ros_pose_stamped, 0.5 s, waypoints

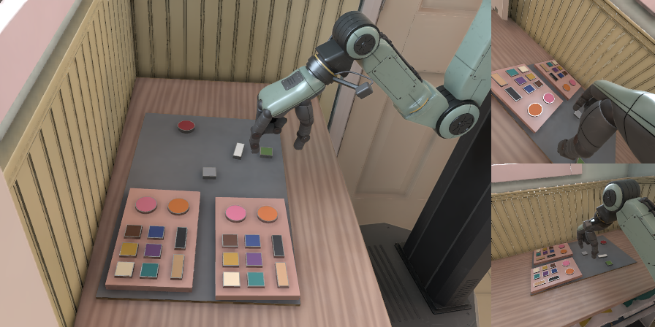R 521 34 141, 1 0 -100, 100 3 1, 49, tips 19 9 148, 19 103 150, 8 52 89, -14 49 80. Camera 782 713 706, -21 -73 -65, -98 20 9
pose: {position: {x: 0.5207, y: 0.0342, z: 0.1410}, orientation: {x: 0.696, y: 0.718, z: 0.003, w: 0.001}}
gripper: {position: 0.0490}
thumb: {thumb_x: 0.0193, thumb_y: 0.0093, thumb_z: 0.1484}
index: {index_x: 0.0194, index_y: 0.1027, index_z: 0.1503}
middle: {middle_x: 0.0083, middle_y: 0.0521, middle_z: 0.0893}
ring: {ring_x: -0.0138, ring_y: 0.0485, ring_z: 0.0795}

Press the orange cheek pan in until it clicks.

finished: true
